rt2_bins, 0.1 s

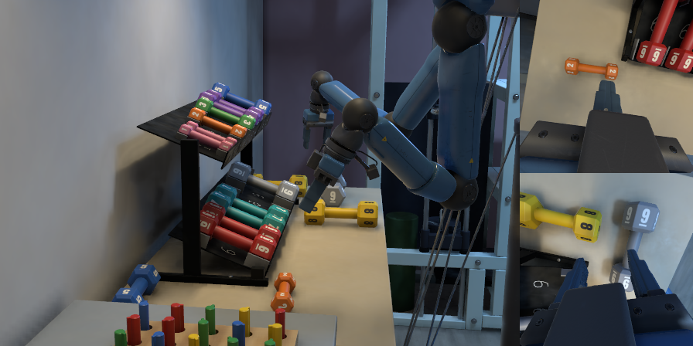R 560 -485 194, 12 -20 -97, -85 -53 0, 60. L 366 401 211, 47 9 -88, 20 -98 0, 0. Base. Camera 14 1806 587, 30 -93 -21, -95 -31 0

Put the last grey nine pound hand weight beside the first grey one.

0 120 123 116 133 130 115 93 128 128 128 128 128 128 255 128 128 128
